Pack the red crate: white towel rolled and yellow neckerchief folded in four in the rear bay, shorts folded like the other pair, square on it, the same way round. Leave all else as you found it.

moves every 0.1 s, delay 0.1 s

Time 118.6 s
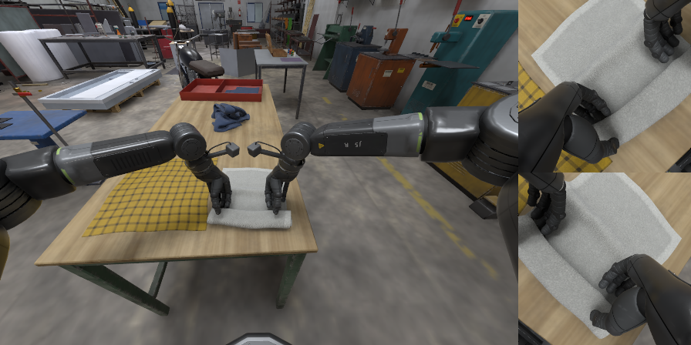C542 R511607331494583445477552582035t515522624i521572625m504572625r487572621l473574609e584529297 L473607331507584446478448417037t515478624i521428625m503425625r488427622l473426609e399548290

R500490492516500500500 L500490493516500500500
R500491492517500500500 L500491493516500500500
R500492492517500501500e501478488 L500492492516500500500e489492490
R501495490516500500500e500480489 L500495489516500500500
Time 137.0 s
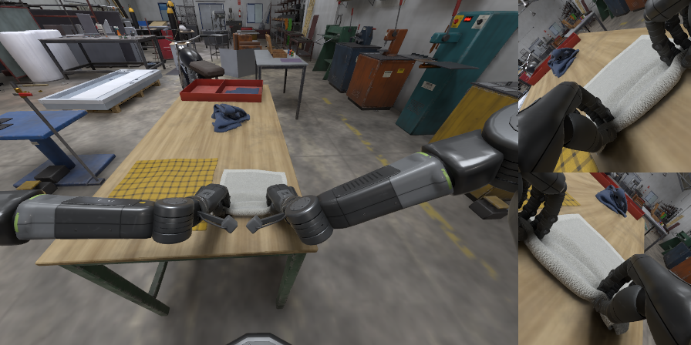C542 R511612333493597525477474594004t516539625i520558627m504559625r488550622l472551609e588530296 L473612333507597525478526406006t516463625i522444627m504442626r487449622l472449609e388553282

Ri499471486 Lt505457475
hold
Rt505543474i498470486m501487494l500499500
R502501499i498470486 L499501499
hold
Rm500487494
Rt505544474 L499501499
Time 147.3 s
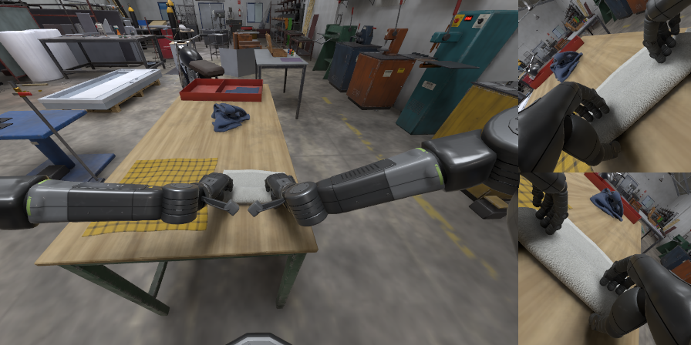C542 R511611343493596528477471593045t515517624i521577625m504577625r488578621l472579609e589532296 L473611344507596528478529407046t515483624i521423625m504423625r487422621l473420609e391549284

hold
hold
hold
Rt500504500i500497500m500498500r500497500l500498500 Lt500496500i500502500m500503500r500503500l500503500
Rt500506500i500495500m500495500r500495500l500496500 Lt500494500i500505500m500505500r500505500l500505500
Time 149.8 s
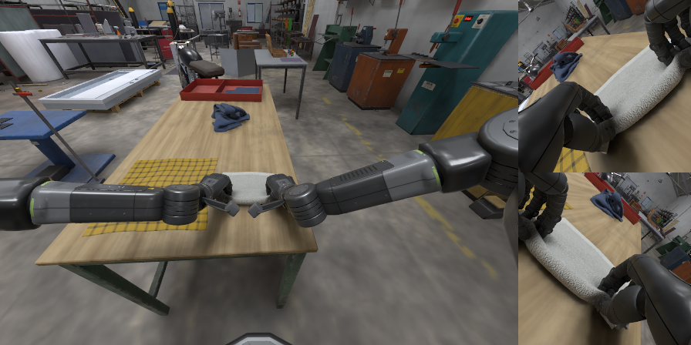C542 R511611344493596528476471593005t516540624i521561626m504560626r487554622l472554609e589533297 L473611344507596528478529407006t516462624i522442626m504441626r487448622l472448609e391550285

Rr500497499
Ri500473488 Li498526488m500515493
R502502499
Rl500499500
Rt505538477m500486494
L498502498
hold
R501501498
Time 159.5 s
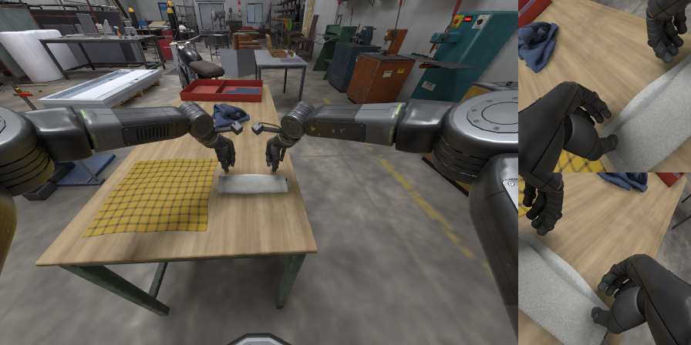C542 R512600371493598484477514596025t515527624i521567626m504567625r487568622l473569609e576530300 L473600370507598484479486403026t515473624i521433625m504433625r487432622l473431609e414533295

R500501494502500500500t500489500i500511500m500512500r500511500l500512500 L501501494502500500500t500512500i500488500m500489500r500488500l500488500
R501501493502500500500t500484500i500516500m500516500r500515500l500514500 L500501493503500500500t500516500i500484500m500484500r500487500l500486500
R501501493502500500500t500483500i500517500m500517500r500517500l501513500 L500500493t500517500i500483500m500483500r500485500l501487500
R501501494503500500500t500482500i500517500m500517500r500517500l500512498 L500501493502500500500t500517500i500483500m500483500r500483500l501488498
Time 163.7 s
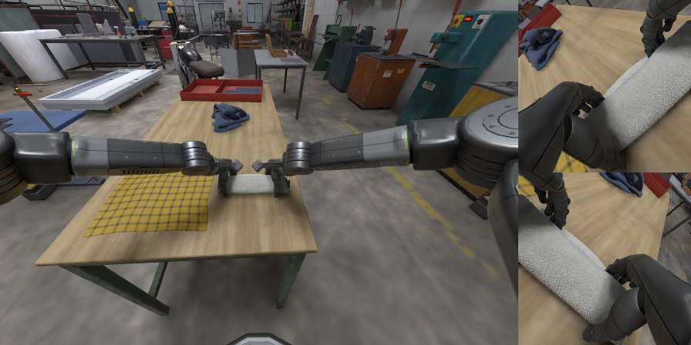C542 R512613361493600501477498597083t515499625i521597626m504597625r487598622l472595607e583531298 L473613361507600501479502402084t515502624i521405625m504403625r487404621l473405607e406536292

Rt500504500m500495500r500495500l500496501 Li500504500m500505500r500506500l500503501
Rt500504500i500497500m500495500r500495500l500492501 L501499499t500496500i500504500m500505500r500506500l500508501
Rt500504500i500497500m500495500r500495500 Lt500496500i500504500m500505500r500506500
Rt500504500i500497500m500495500r500495500l500494500 Lt500496500i500504500m500505500r500506500l500506500
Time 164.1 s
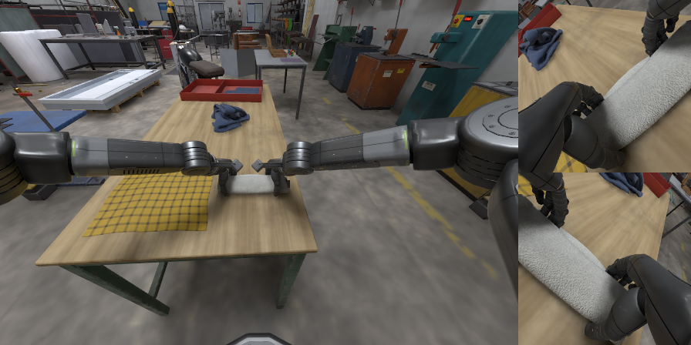C542 R512613361493600501477498597073t515504625i521593626m504591625r487592622l472588609e583531298 L473613361507600501479502402073t515497624i521410626m504409625r487412621l473411609e406536292

R501498499t500504500i500497500m500495500r500495500l500494500 L500498499t500496500i500504500m500505500r500505500l500506500
Ri500497500m500495500r500495500l500494500 Lt500496500i500504500m500505500r500505500l500506500
R500497500t500504500i500497500m500495500r500495500l500494500 L500497499t500496500i500504500m500505500r500505500l500506500
R500497500i500497500m500495500r500495500l500494500 L500497499499500500500t500496500i500505500m500505500r500505500l500506500
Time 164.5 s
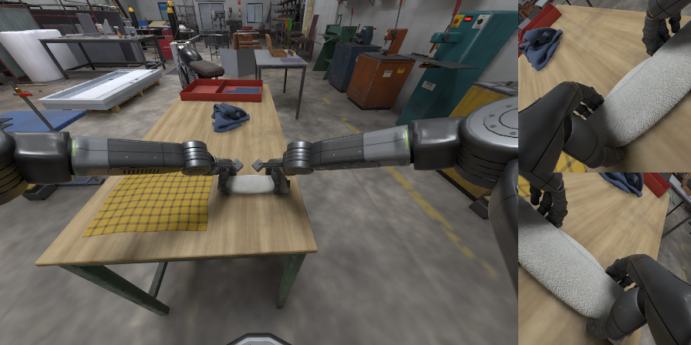C542 R513613361493600501477498597063t515508625i521589626m504585625r487585622l472580609e583531298 L473613361507600501479502402063t515492624i521415626m504415625r487419621l473420609e406536292

R500497499499500500500t500504500i500497500m500495500r500495500l500494500 Lt500495500i500505500m500505500r500505500l500506500
R500497499t500504500i500497500m500495500r500495500l500494500 L500497500t500495500i500505500m500505500r500504500l500506500
R500497499t500504500i500496500m500495500r500495500l500494500 Lt500495500i500505500m500505500r500505500l500505500
R500497499t500504500i500496500m500495500r500495500l500495500 L500496499t500495500i500505500m500505500r500504500l500505500
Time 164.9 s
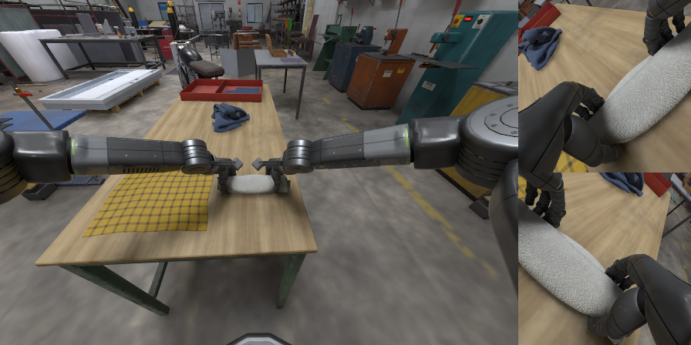C542 R513612361493600500477499597054t515513625i521585626m504579625r487579622l472572609e583531298 L473613361507600500479501402051t515487624i521421626m504421626r487425621l473428609e406535292

R500496499t500504500i500496500m500495500r500495500l500495500 L500497499499500500500t500495500i500505500m500505500r500504500l500505500
R500496499499500500500t500505500i500496500m500495500r500495500l500495500 L500496499t500495500i500506500m500505500r500504500l500505500
R501496499t500505500i500495500m500495500r500495500l500495500 Lt500495500i500506500m500506500r500504500l500505500
R500497499t500505500i500495500m500495500r500495500l500495500 L501496499t500495500i500506500m500506500r500504500l500505500
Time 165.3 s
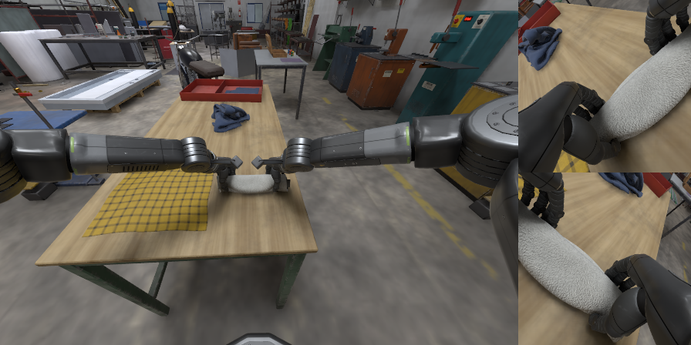C542 R513611361493600499477499597044t515518625i521580626m504573625r487572622l472565609e583530298 L473612361507600499479500402039t515481625i521427626m504427626r487430621l472434609e406535292

R500497499t500505500i500494500m500495500r500495500l501495500 L501496499499500500500t500495500i500506500m499506500r500504500l500505500
R500497499t500505500i500494500m500495500r500495500l501495500 Lt500494500i500506500m499506500r500504500l500505500
R500496499t500506500i500494500m500495500r500495500l500495500 L500497499t500494500i500506500m500506500r500504500l500505500
Rt500506500i500493500m500495500r500495500l500495500 L500497499t500494500i500507500m500506500r500504500l500505500
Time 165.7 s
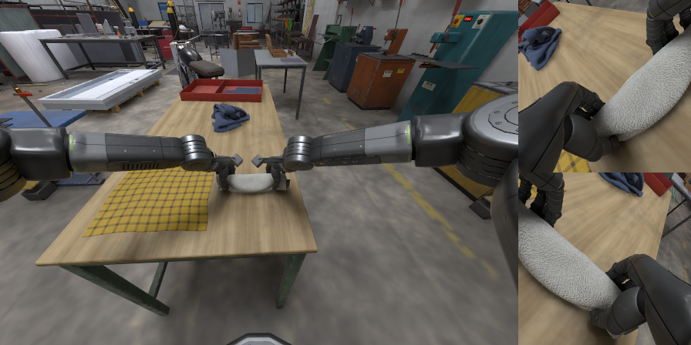C542 R513611361493600499477500597031t515523625i521573626m504567626r488566622l473559609e583530298 L473611361507600498479500402026t515475625i521435626m504434626r487435621l472441609e406534292

R500497499t500506500i500493500m500494500r500495500l500495500 L500496499t500494500i500507500m500506500r500504500l500505500
R501497499t500506500i500493500m500494500r500495500l500495500 Lt500493499i500507499m500507499r500504500l501505500
R501497499t500507499i500493499m500494499r500495500l500495500 L500497499t500492499i500508499m500507499r500504500l501505500
R501497499t500507499i500493499m500494499r500495500 L500497499t500494499i500508499m500507499r500504500
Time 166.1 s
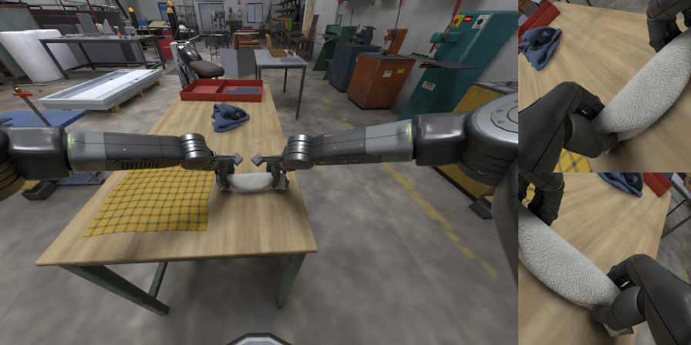C542 R513610361493600499477500597018t515529625i521564626m504560626r487559622l472552609e583530298 L473610361507600498479500402016t515471625i521441626m504441626r487441621l472447609e406534292

R500497499t500507499i500493499m500494499r500495500 L500497499t500497499i500508499m500507499r500504500l500502500
R500497499t500503500i500494500m500494500r500494500 L500497499t500496499i500503499m500508499r500504500
Ri500494499m500493499r500494500 Lm501508499r500504500
R501498499i500492499m500492499r500494499 L500497499t500492499i499504499m501504499r500505500
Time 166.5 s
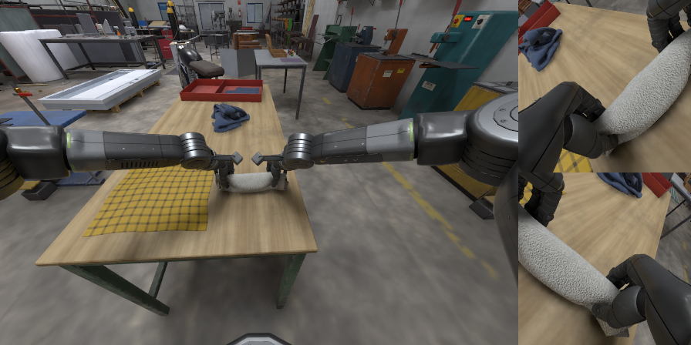C542 R512609361493600499477500597012t515531625i521559626m504556627r487553622l472549609e583529298 L473609361507600498479500402014t515474626i522445627m503446627r487446621l472451609e406534292

R501498499i500492499m500492498r500495499 Lt501476493i499513496m501506496r500506500
Ri500492499m500492498 Lt503461484i498522491m501511493
R501498499t499506498i500491498m500497498 Lt506452475i497527486m501515491
R501498499t500517496i499492497m501494497 L500498499i497526487
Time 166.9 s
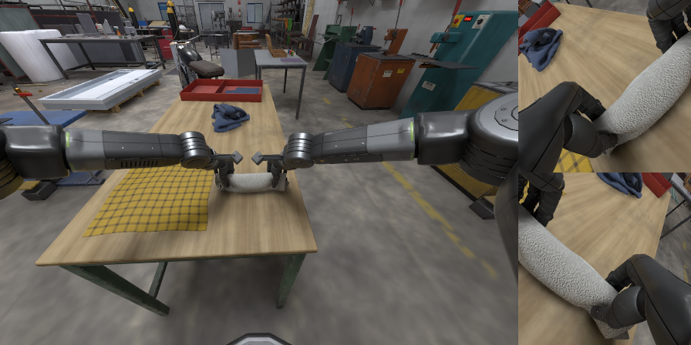C542 R512609361493600499477500597011t516528626i521555627m504552627r487548622l472549609e583529298 L473609361507600498479500402010t515472625i522447626m504447627r487451622l472451609e406534292

Rt502534489i498485494m501490495 Lt506454476
Rt505548478i497478489m501486492 Lt506454476i497526487
Rt506550474i497474487m501484491 Lt506453476i497527487m501516492
hold
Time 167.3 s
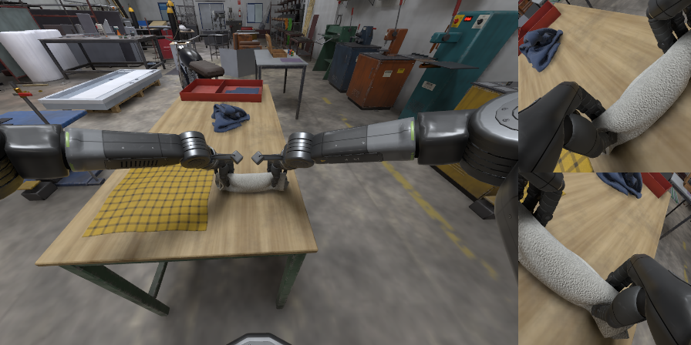C542 R513609361493600499477500597007t516530626i522554627m505552627r487548622l472549609e583529297 L474609361507600498479500402008t515470625i521447626m504447626r487451622l472451609e406534292

Rm499484491
Lt506452475i497528486m503516492
Ri497473487m500483491
Rt506549474m502483491
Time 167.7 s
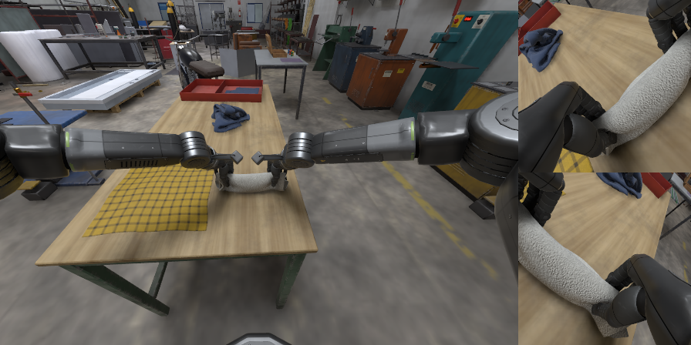C542 R513609361493600499476500597007t516531626i522554627m504552627r487548622l472549609e583529297 L474609361507600498479500402007t515470625i521448626m502448627r487451622l472451609e406534292

Lm502516491
R501496499499500500500i497472486 L499496499
R501493499 L499493499t506451475
R501490499 L499490499
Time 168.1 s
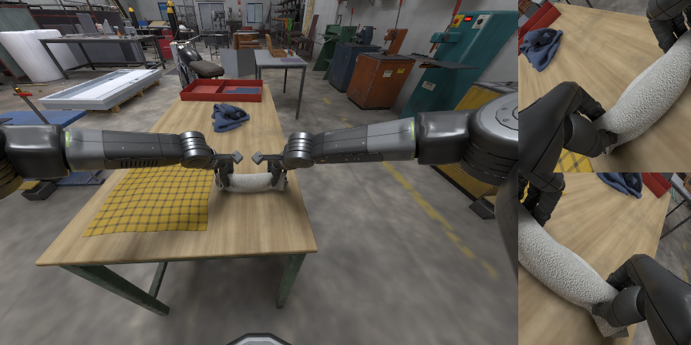C542 R512608361493600498476500597007t515531626i521554627m503552627r487548622l472549609e583529297 L473608361507600498479500402007t515470625i521448626m504448627r487451622l472451609e406533291

R501489499 L499489498
R501483498499500500500 L499484497499500500500e501491498
R501477496497500500500 L500477496497500500500e501488497
R501472495495500500500e501493497 L500471495495500500500e502487496
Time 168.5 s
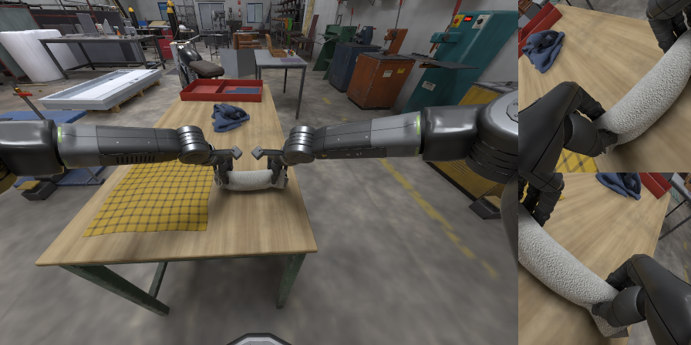C542 R512604361493600497476501597007t516531626i522554627m503552627r487548622l472549609e583527296 L473604361507600498479499402007t515470625i521448626m505448627r487451622l472451609e405531290

R501470495495500500500e500488495 L499470495495500500500e502488496
R501474493494500500500 L499474493494500500500
R501475490494500500500 L500475491494500500500
R501480487493500499500 L499479487493500500500
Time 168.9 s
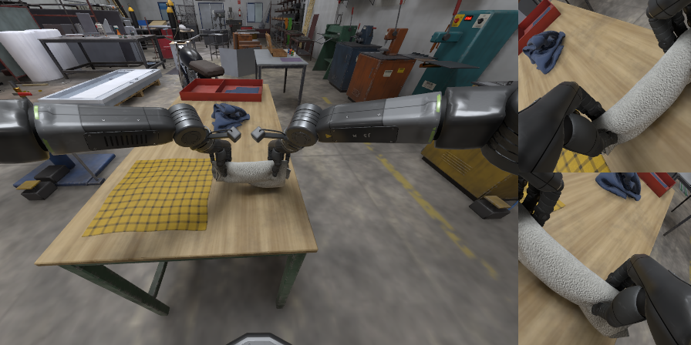C542 R512593359493599491476507597006t516531626i522554627m503552627r487548622l472549609e584522294 L473593359507599491479493403007t515470625i521449626m505448627r487451622l472451609e405526288

R501480487493500499500 L500480487493500500500
R501480487493500500500 L499480487493500500500
R501480487493500500500 L500480487493500500500
R501485490 L499485490495500500500
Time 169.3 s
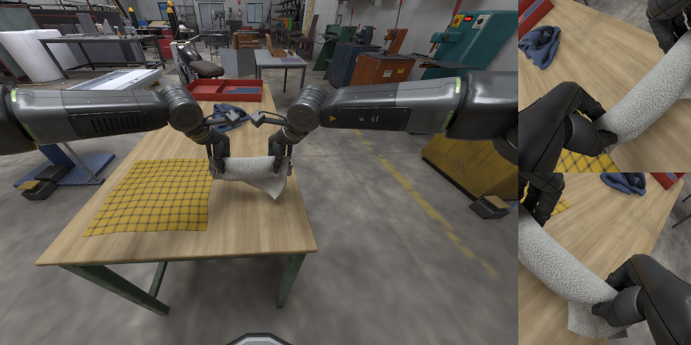C542 R512586354493598482476516596006t516531626i522553627m503551627r487548622l472549609e585519293 L473586353507598482479484404007t515471625i521449626m505448627r487451622l472451609e405523287

R501492495 L500492495
R501498498499500500500
hold
hold
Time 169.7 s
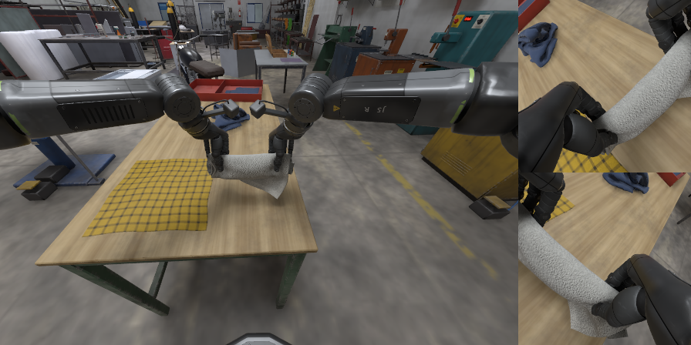C542 R512582351493597478476520595006t516531626i522553626m503551627r487548622l472549609e585518292 L474582351507597478479480404007t515471625i521449626m505448627r487451622l472451609e405522286

hold
hold
hold
L499499499
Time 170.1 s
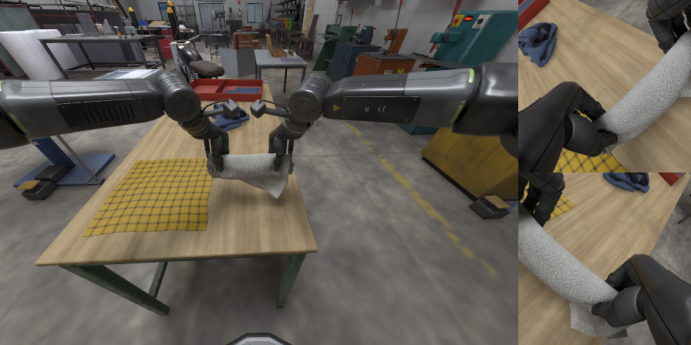C542 R512582351493597478476520595006t516531626i522553626m503551627r487548622l472549609e585518292 L474582351507597478479480404007t515471625i521449626m505448627r487451622l472451609e405522286

R501499499
hold
R502497498 L500498498
R506491495499500499500 L504491495499500500500
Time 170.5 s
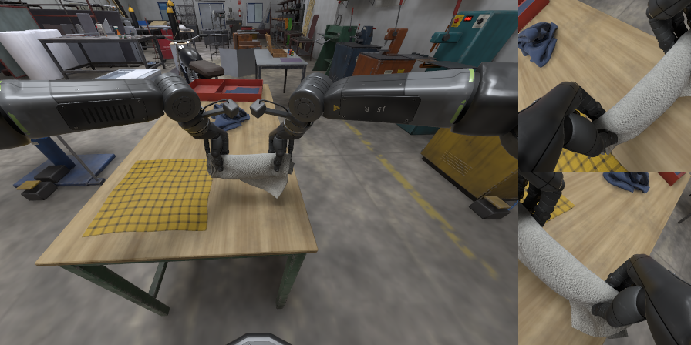C542 R512582351493597478476520595006t516531626i522553626m503551627r487548622l472549609e585518292 L473582351507597478479480404007t515471625i521449626m505448627r487451622l472451609e405522286

R509485491498500499500 L507484491498500500500
R511481489497500500500 L509480489497500500500
R511480489497501500500 L510480489497500500500e508489499
R511480490497500500500 L510480489497500500500
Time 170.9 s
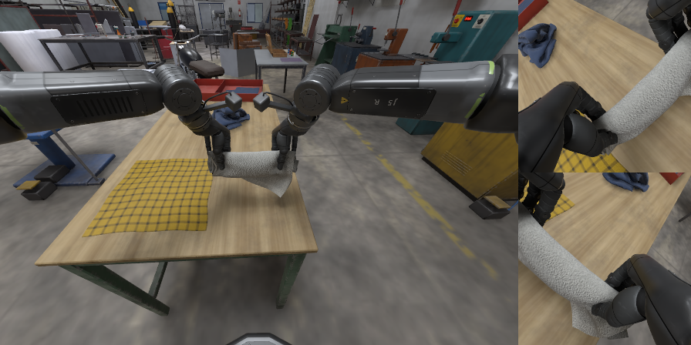C542 R515577348493597475476522595006t516531626i522553626m503551627r487548622l472549609e588517290 L476577348507597476478478405007t515471625i521449626m505448627r487451622l472451609e406520286

R510482490497500500500 L508482490497500501500
R507488493 L505488494
hold
L499499499
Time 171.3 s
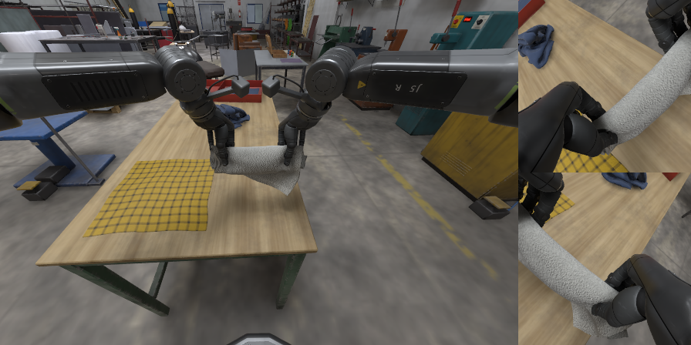C542 R518571345493596473477525594006t516531626i522553626m503551627r487548622l472549609e591515287 L479571345507596473479475406007t515471625i521449626m505448627r487451622l472451609e408517286

hold
hold
B500501500
B500504500
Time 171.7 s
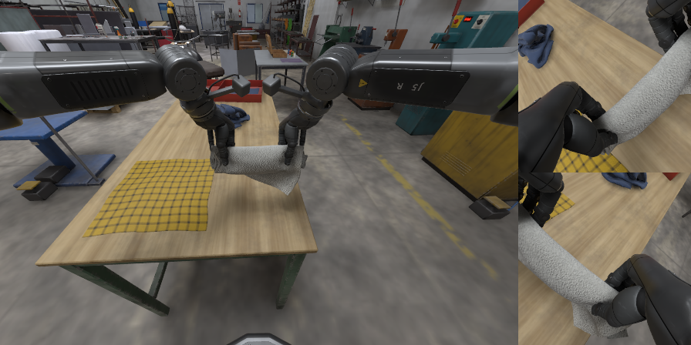C542 R518571345493596472477525594006t516531626i522553626m503551627r487548622l472549609e591515287 L479571345507596472479474406007t515471625i521449626m505448627r487451622l472451609e408517285

B499510500
R499499499500500499500 B498518500
R498499499 B498527500
B498535500
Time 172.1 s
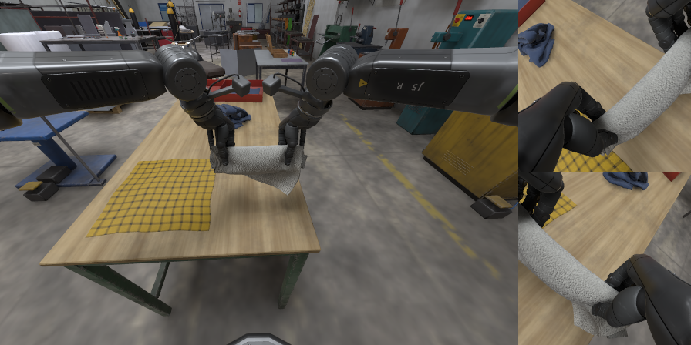C542 R518571345492596472477525594006t516531626i522553626m503551627r487548622l472549609e590515287 L479571345506596472479474406007t515471625i521449626m505448627r487451622l472451609e407516285

B497542501
B496548501
B495554500
B495558500
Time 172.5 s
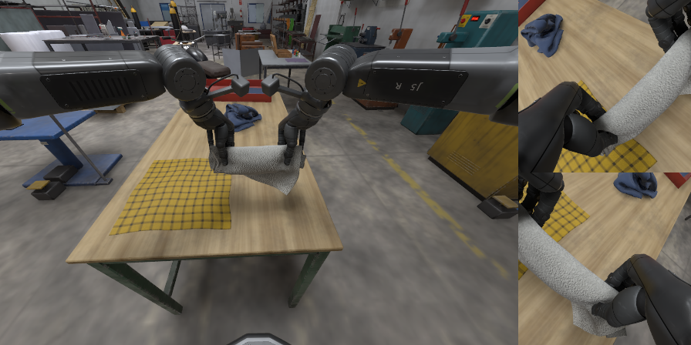C542 R518571345493596472477525594006t516531626i522553626m503551627r487548622l472549609e587515287 L479571345506596472479474406007t515471625i521449626m505448627r487451622l472451609e405517285

B495562500
B495565501
L499499500 B495569500
B495570501
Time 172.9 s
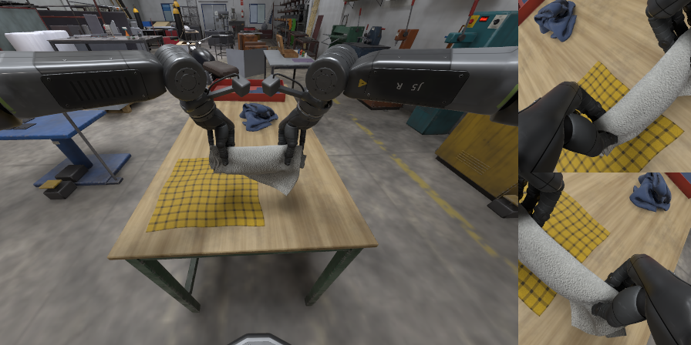C542 R518571345493596472477525594006t516531626i522553626m503551627r487548622l472549609e591515287 L479571345506596472479474406007t515471625i521449626m505448627r487451622l472451609e408517286

B494570500
B494570501
B495568500
B495565501
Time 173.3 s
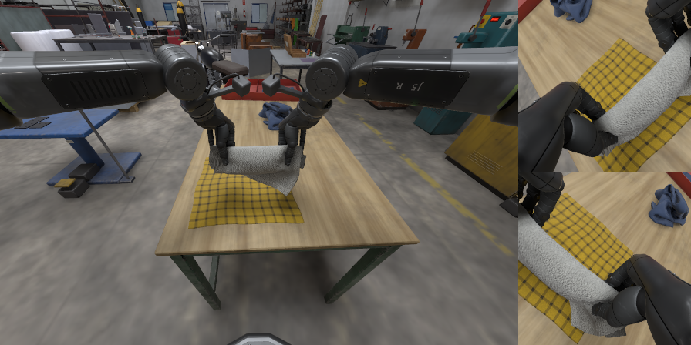C542 R518571345493596472477525594006t516531626i522553626m503551627r487548622l472549609e591515287 L479571345507596472479474406007t515471625i521449626m505448627r487451622l472451609e409516285

B495563500
B495559500
B496554500
B496547501
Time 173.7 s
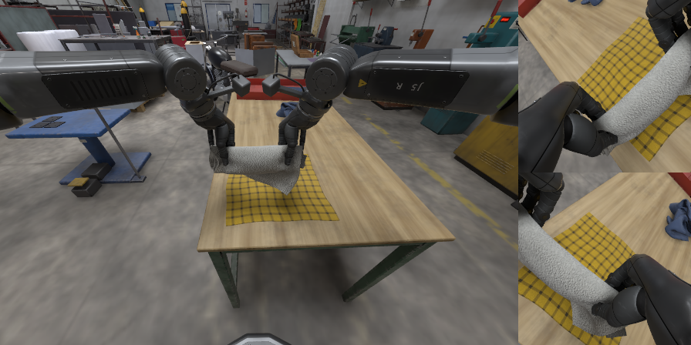C542 R518571345493596472477525594006t516531626i522553626m503551627r487548622l472549609e588515287 L479571345507596472479474406007t515471625i521449626m505448627r487451622l472451609e406517285

B497540501
B498534500
B498527500
B498520500
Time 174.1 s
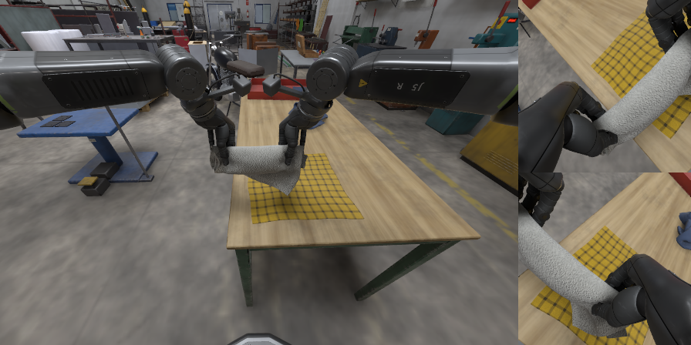C542 R519571345493596472477525594006t516531626i522553626m503551627r487548622l472549609e592515287 L480571345507596472479474406007t515471625i521449626m505448627r487451622l472451609e409516286

B499511500
hold
B500503497
B500507492
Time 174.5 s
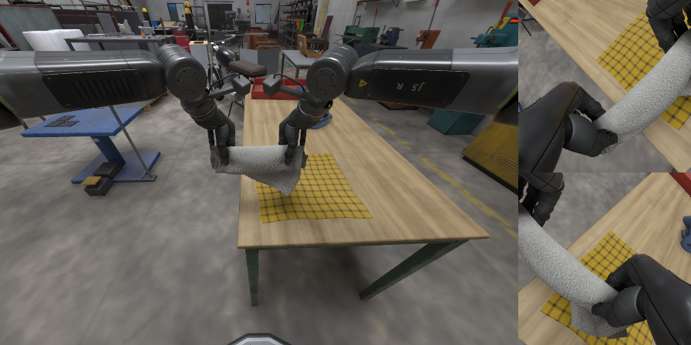C542 R519571345493596472477525594006t516531626i522553626m503551627r487548622l472549609e592515287 L480571345507596472479474406007t515471625i521449626m505448627r487451622l472451609e410516286

B500514486
B500519481
B501524477
B501528472
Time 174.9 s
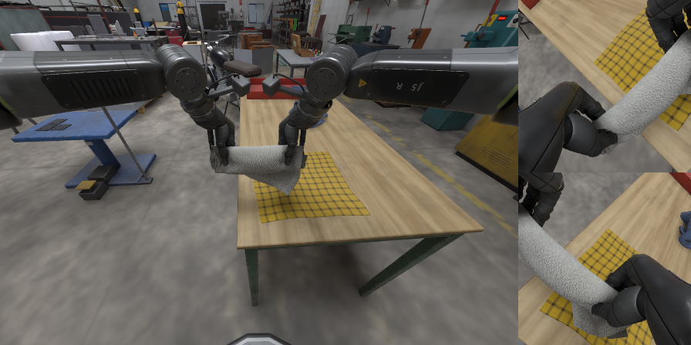C542 R518571345493596472477525594006t516531626i522553626m503551627r487548622l472549609e589515286 L479571345506596472479474406007t515471625i521449626m505448627r487451622l472451609e407516286

B501533468
B501537463
B501541460
B502545455
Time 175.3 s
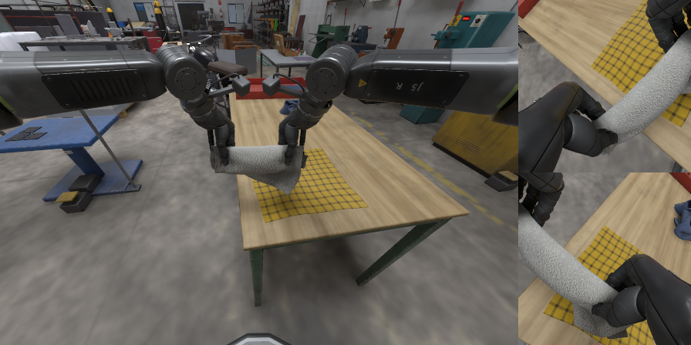C542 R518571345493596472477525594006t515531626i522553626m503551627r487548622l472549609e589515286 L479571345506596472479474406007t516471625i521449626m505449627r487451622l472451609e407516287

B502549451
B503552448
B503555445
B503559442
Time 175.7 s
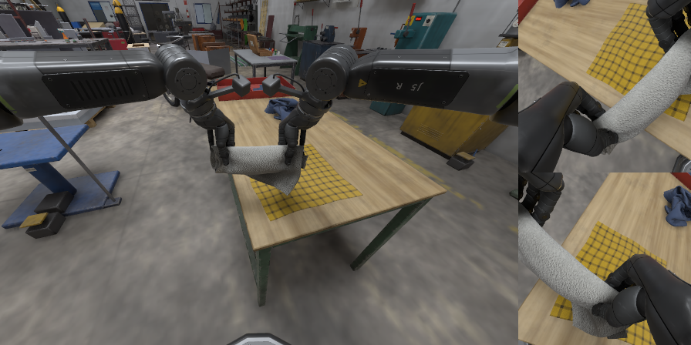C542 R518571345493596472477525594006t515531626i522553626m503551627r487548622l472549609e591515287 L479571345506596472479474406007t516470626i521449626m505449627r487451622l472451609e408517286

Lt505451474 B503562439
B504564436
B504567433
B504568432
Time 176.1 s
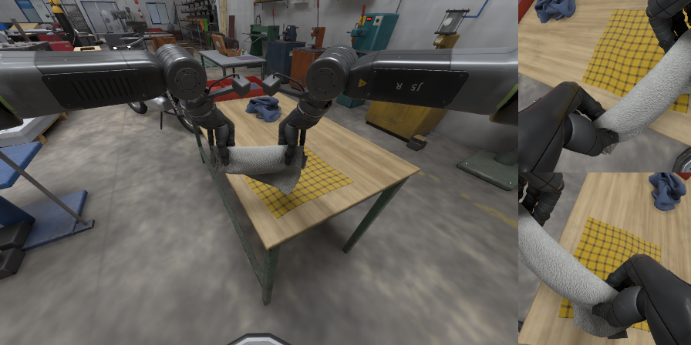C542 R518571345493596472476525594006t515531626i522553626m503551627r487548622l472549609e589515285 L479571345506596472479474406007t517470626i521449626m505449627r487452622l472451609e407517288

B505570430
B505572429
B505573428
B505572428
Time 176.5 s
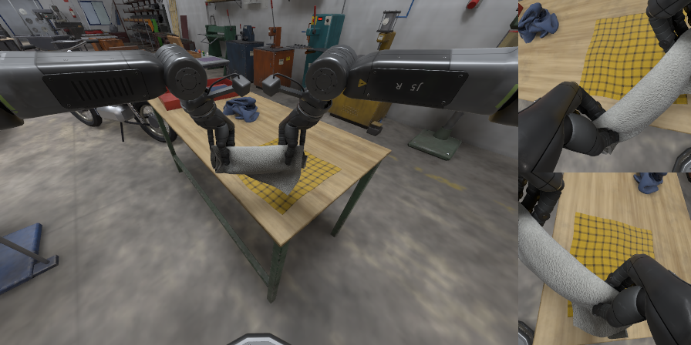C542 R518571345493596472476525594006t514531626i522553626m503552627r487548622l472549609e590515288 L479571345506596472479474406007t518470626i521448626m505449626r487452622l472451609e408517286

B505573427
B505573427
B505574426
B505572428
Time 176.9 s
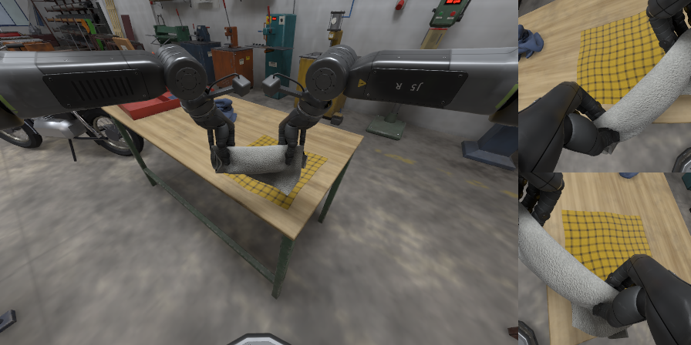C542 R518571345493596472476526594006t514531626i522553626m503552627r487549622l472549609e591515288 L479571345506596472479474406006t519470626i521448626m505449626r487452622l472451609e408517286

B504571430
B504570430
B504569431
B504566435
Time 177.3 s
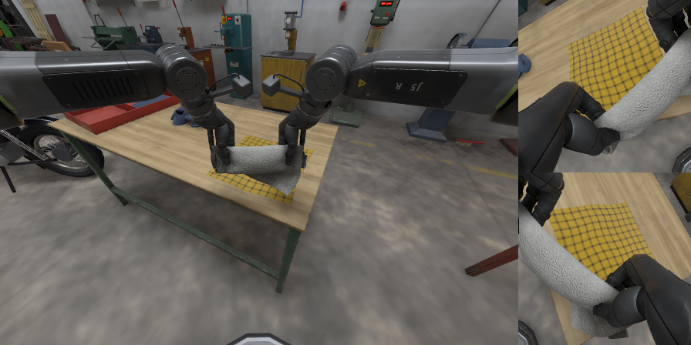C542 R518571345493596472476526594006t513531626i522553626m503552627r487549622l472549609e591515288 L479571345506596472479474406006t520469626i521448626m505450626r487452622l472451609e409517286

B504564437
B504560440
B503557443
B503554446
